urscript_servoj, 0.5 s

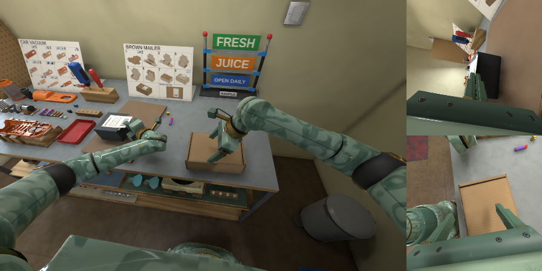R joints 70 24 -73 102 99 -84 2, 457 21 909, 2 50 -87, 100 5 5, 94. L joints 46 38 -65 88 20 -131 62, 553 416 877, 47 87 -13, -7 -11 -99, 1. Torso joints 305. Base. Head 8 50. Camera 155 10 1336, 64 9 -77, 14 -99 0
servoj([1.2304, 0.4244, -1.2661, 1.7804, 1.7257, -1.4742, 0.0310]) # right
rq_move(37) # right
servoj([0.8022, 0.6667, -1.1400, 1.5289, 0.3436, -2.2894, 1.0883]) # left
rq_move(254) # left
set_torso([0.305])
set_base([0.000, 0.000, 0.0000])
set_head([0.1402, 0.8736])

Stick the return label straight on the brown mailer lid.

servoj([1.2320, 0.4248, -1.2659, 1.7820, 1.7267, -1.4751, 0.0326]) # right
servoj([0.8335, 0.7417, -1.1002, 1.6504, 0.4319, -2.3367, 1.0329]) # left
rq_move(255) # left
